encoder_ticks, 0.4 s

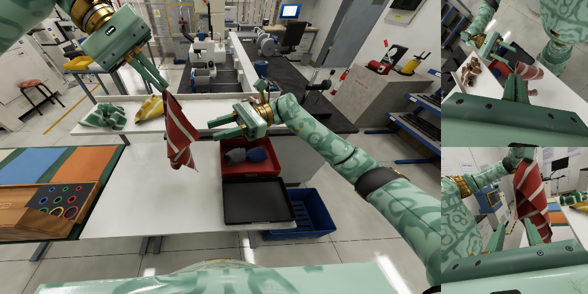R joints 52 32 -48 99 152 -74 -45, 404 -4 431, -29 96 -8, 96 29 -1, 41. L joints 101 40 -70 90 163 -109 -57, 431 108 541, -19 -60 -78, -52 73 -44, 3. Torso joints 452. Base. Head -3 48. Camera 112 -4 688, 67 -3 -74, -5 -100 0
2637,2417,1507,3171,3778,1207,1541,41,3198,2505,1247,3073,3906,804,1397,3,452,0,0,2048,2015,2593

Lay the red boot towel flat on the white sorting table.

2640,2366,1483,3188,3704,1267,1559,36,3198,2505,1247,3073,3906,804,1397,2,452,0,0,2048,2013,2594
